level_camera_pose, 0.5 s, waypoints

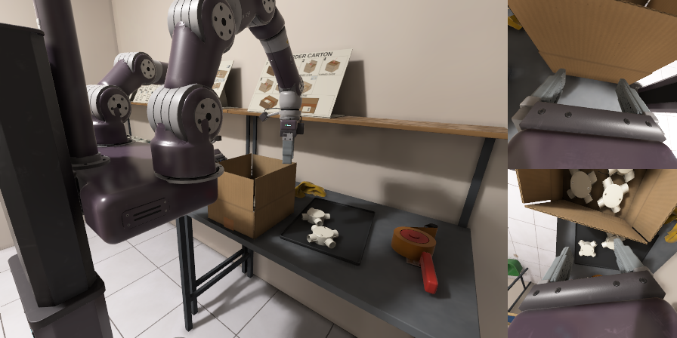R 118 199 761, 2 100 -7, 22 6 97, 76. L -121 330 947, 60 64 -48, -63 0 -78, 94. Base. Camera 456, 1 30 95, 100 -2 0
R529550440502600493522506597076 L470583487560564452437500422094 B500500500

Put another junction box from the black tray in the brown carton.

R551576442505600500471501596076
